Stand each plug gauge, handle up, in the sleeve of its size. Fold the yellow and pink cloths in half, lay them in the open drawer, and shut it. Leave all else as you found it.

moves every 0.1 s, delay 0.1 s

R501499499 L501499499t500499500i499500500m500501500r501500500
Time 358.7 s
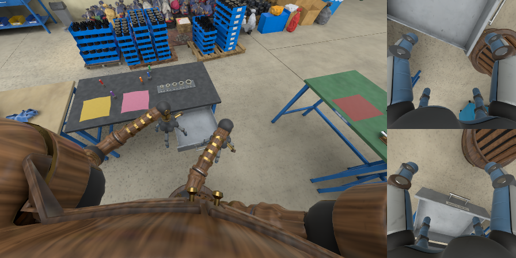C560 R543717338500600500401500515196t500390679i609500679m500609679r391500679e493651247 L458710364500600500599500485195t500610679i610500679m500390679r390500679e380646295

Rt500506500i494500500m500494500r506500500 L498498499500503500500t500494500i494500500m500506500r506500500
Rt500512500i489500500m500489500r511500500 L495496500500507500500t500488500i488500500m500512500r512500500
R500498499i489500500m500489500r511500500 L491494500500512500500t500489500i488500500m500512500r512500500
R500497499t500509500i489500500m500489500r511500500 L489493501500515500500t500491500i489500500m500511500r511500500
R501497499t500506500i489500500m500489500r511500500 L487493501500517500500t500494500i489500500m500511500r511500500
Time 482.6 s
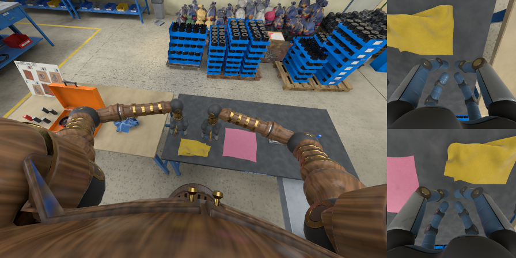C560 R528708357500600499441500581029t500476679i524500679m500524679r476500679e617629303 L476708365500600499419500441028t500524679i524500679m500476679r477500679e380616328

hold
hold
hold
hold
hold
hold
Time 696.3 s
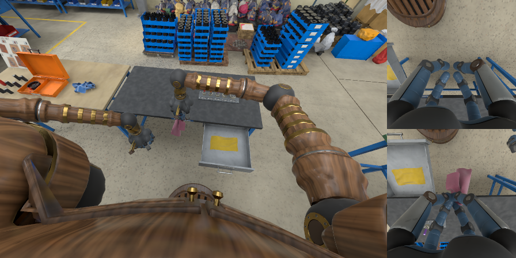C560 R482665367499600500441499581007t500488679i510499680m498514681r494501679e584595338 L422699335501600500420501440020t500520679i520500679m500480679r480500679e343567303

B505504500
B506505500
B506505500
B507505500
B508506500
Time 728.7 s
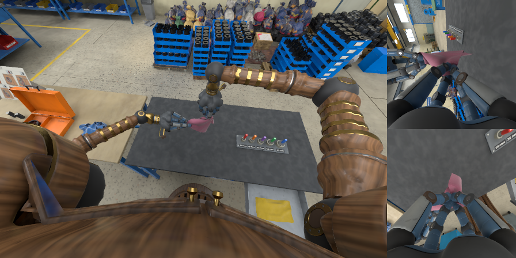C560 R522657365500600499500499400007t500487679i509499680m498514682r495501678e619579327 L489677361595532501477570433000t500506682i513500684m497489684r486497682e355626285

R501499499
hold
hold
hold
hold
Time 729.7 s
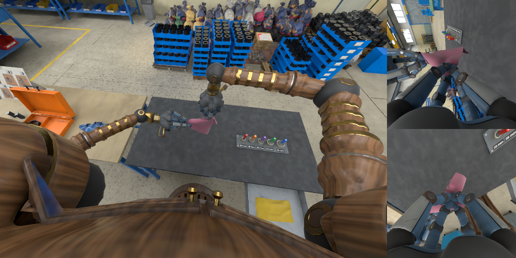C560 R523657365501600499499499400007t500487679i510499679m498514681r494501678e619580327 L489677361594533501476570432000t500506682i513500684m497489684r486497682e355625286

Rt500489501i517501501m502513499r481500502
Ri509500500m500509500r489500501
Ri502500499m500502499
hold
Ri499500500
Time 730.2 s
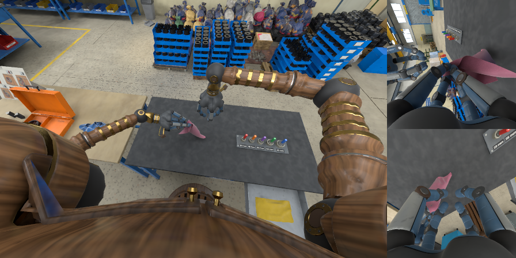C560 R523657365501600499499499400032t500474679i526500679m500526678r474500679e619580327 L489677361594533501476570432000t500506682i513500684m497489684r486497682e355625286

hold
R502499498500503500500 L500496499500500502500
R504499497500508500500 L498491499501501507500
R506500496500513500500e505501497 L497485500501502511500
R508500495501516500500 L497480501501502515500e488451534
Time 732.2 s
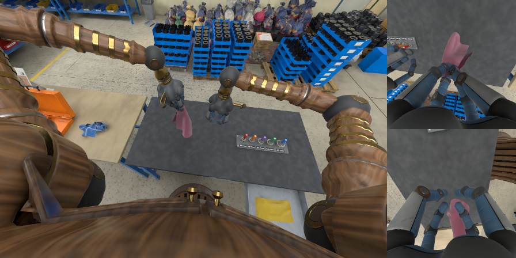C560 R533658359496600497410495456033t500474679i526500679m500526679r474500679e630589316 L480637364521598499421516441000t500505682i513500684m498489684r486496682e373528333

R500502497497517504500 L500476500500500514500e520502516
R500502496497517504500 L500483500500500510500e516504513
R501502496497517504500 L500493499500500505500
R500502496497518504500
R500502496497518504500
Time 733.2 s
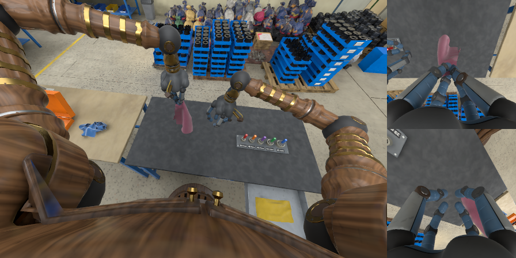C560 R533661356477597495405479524033t500474679i526500679m500526679r474500679e637603304 L479626365500600500420500441000t500505682i513500684m498489684r486496682e382527339

R500503497498517504500
R500502497498517504500e504512487
R500502496497517504500
R500502496497517504500
R500502496497518504500
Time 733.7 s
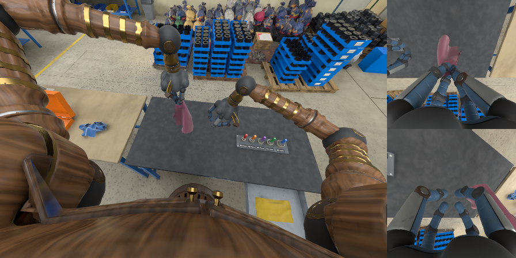C560 R533662355469595499420474555033t500474679i526500679m500526679r474500679e639611296 L479626365500600500420500441000t500505682i513500684m498489684r486496682e382527339

R500502496497518504500
R500502496497517504500
R500502496497517504500
R500503497498517504500e501514484
R499503496498517504500
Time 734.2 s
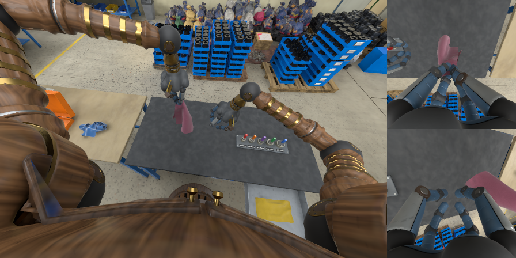C560 R532664354462592505446473580033t500474679i526500679m500526679r474500679e640620287 L479626365500600500420500441000t500505682i513500684m498489684r486496682e382527339

R500502496497517504500
R500502496497517504500
R499503496497518504500
R499504495499514506500
R498505495503506510500
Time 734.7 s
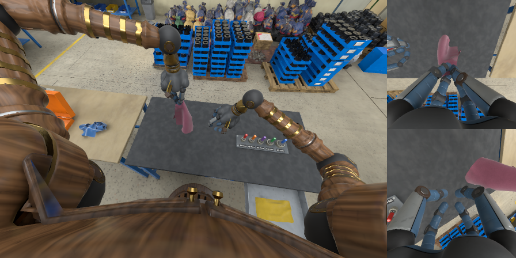C560 R532666353458590514478475594033t500474679i526500679m500526679r474500679e638629277 L479626365500600500420500441000t500505682i513500684m498489684r486496682e382527339

R497506495506500513500e499521460
R496507494508497514500e498521457
R496508494509496515500e495522455
R496508495510496516500e492521456
R495507495510496515500
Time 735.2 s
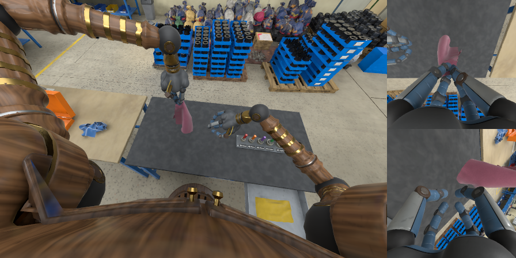C560 R529669351438575524487461591032t500474679i526500679m500526679r474500679e637642255 L479626365500600500420500441000t500505682i513500684m498489684r486496682e381527339

R495508495509496515500
R495508495509496515500
R495508496509496516500
R496508496509495515500
R496509495509495514500
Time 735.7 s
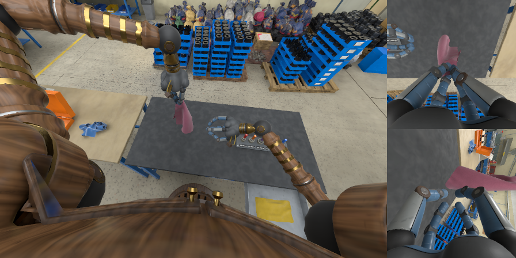C560 R526673349418548530495442581032t500474679i526500679m500526679r474500679e630650235 L479626365500600500420500441000t500505682i513500684m498489684r486496682e382527340

R495507496508497513500
R496505497506498510500
R498503497504498506500
R499502498
R499500499500499501500
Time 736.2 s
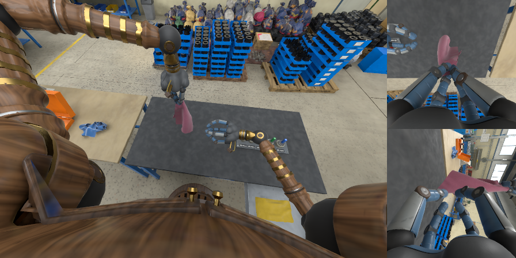C560 R524675348408526530504432573032t500474679i526500679m500526679r474500679e621657227 L479626365500600500420500441000t500505682i513500684m498489684r486496682e382527340

hold
hold
hold
hold
hold
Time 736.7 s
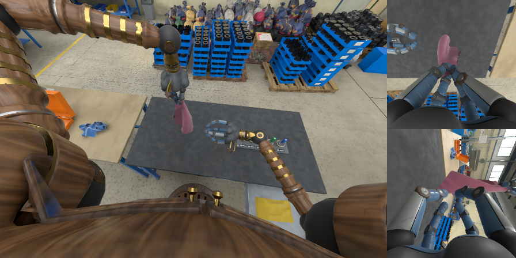C560 R523676348408525529504432573032t500474679i526500679m500526679r474500679e620657227 L479626365500600500420500441000t500505682i513500684m498489684r486496682e382527340

R499500498 L499500499
hold
R499500499
hold
hold
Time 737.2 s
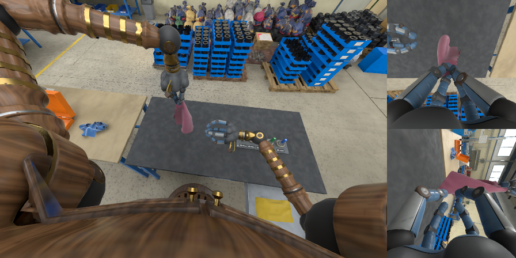C560 R523676347408525529504432573032t500474679i526500679m500526679r474500679e620657227 L479626366500600500420500441000t500505682i513500684m498489684r486496682e382528340

hold
hold
hold
hold
hold
hold
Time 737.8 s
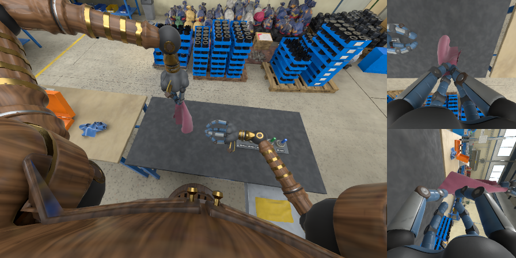C560 R523676347408525529504432573032t500474679i526500679m500526679r474500679e620657227 L479626366500600500420500441000t500505682i513500684m498488684r486496682e382528340

hold
hold
hold
hold
hold
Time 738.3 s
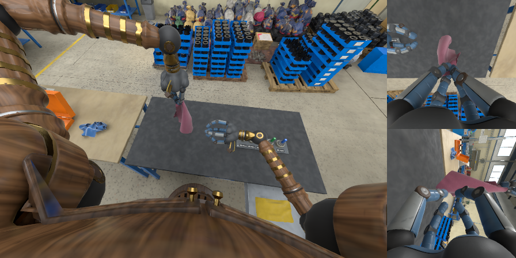C560 R523676347408525529504432573032t500474679i526500679m500526679r474500679e620657227 L479626365500600500420500441000t500505682i513500684m498488684r486496682e382528340

hold
hold
hold
hold
hold
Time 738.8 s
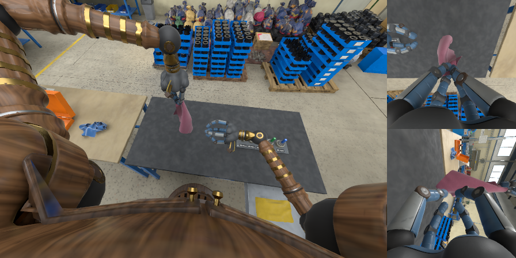C560 R523676347408525529504432573032t500474679i526500679m500526679r474500679e620657227 L479626366500600500420500441000t500505682i513500684m498488684r486496682e382528340

hold
hold
hold
hold
hold
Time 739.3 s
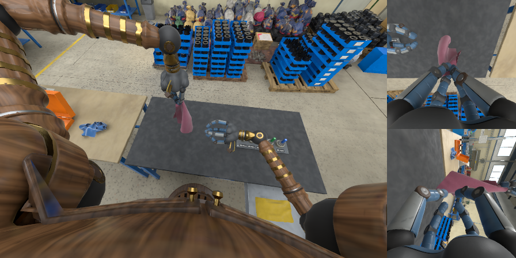C560 R523676347408525529504432573032t500474679i526500679m500526679r474500679e620657227 L479626366500600500420500441000t500505682i513500684m498488684r486496682e382528340

hold
hold
hold
hold
hold
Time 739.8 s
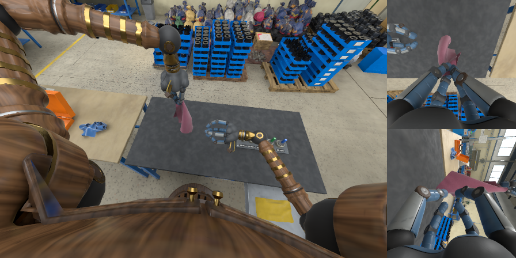C560 R523676347408525529504432573032t500474679i526500679m500526679r474500679e620657227 L479626366500600500420500441000t500505682i513500684m498488684r486496682e382528340

hold
hold
hold
hold
hold
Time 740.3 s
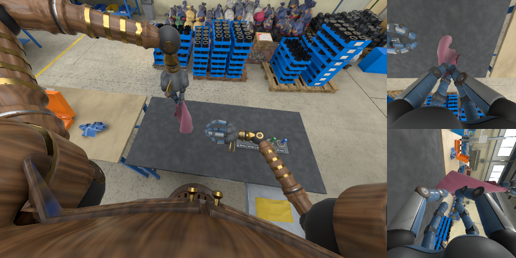C560 R523676347408525529504432573032t500474679i526500679m500526679r474500679e620657227 L479626366500600500420500441000t500505682i513500684m498488684r486496682e382528340

hold
hold
hold
hold
hold
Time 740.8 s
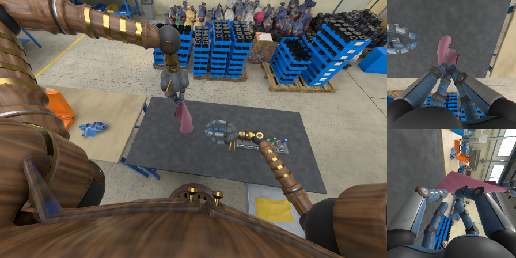C560 R523676347408525529504432573032t500474679i526500679m500526679r474500679e620657227 L479626366500600500420500441000t500505682i513500684m498488684r486496682e382528340

hold
hold
hold
hold
hold
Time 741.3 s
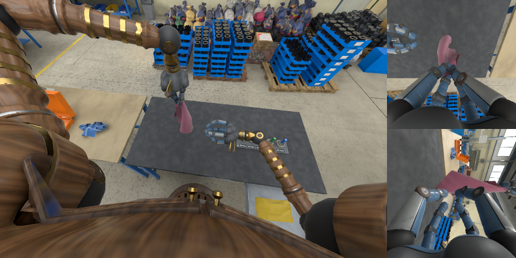C560 R523676347408525529504432573032t500474679i526500679m500526679r474500679e620657227 L479626366500600500420500441000t500505682i513500684m498488684r486496682e382528340

hold
hold
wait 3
L499499498500505500500
L499499498500510500500
L500499499500514500500
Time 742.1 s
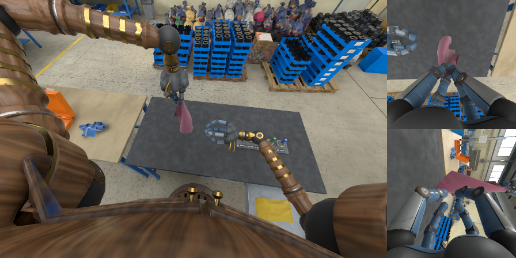C560 R523676347408525529504432573032t500474679i526500679m500526679r474500679e620657227 L478626365500600500417500445000t500505682i513500684m498488684r486496682e381528340

L500499499500517500500
L500500499500519500500e500505502
L500500498500519500500
L500499498500519500500
L500499499500519500500
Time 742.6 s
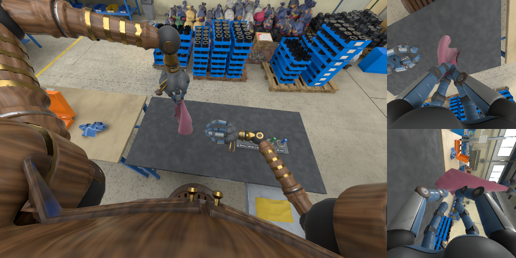C560 R523676347408525529504432573032t500474679i526500679m500526679r474500679e620657227 L479626365500600500403500476000t500505682i513500684m498488684r487496682e380531340

L500499499500518500500e501504502
L500500499500518500500
L500499499500519500500
L500499499500519500500
L499499499501518500500e500503501
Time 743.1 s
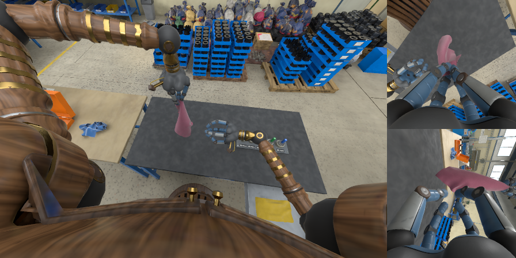C560 R523676347408525529504432573032t500474679i526500679m500526679r474500679e620657227 L479626365500600500401500513000t500506682i513500684m498488684r487496682e380534340

L500500498501518500500
L500499498500519500500
L500499498500519500500
L500499499500518500500e502503502
L500500499500518501500
